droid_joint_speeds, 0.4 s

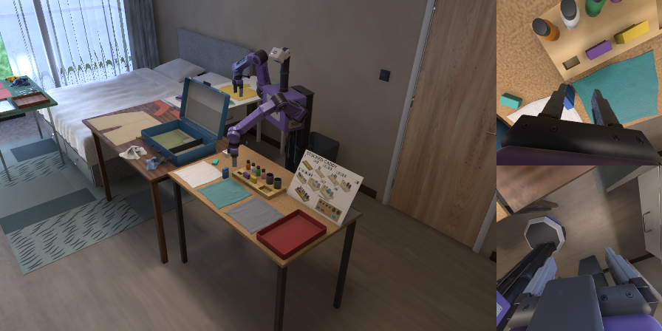R joints 167 -18 -74 136 40 -69 -66, 179 -485 1111, 0 0 -100, 0 -100 0, 94. L joints 131 23 18 90 -23 -59 14, 553 262 947, 0 0 -100, 40 91 0, 49. Torso joints 778. Base. Camera 1431 2231 2207, -38 -77 -51, -90 44 1

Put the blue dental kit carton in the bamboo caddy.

[0.00, 0.00, 0.00, 0.00, 0.00, 0.00, 0.00, 0.00, -0.10, -0.26, -0.05, -0.25, 0.31, -0.04, 0.59, 0.48, 0.000, 0.000, 0.000, 0.000]
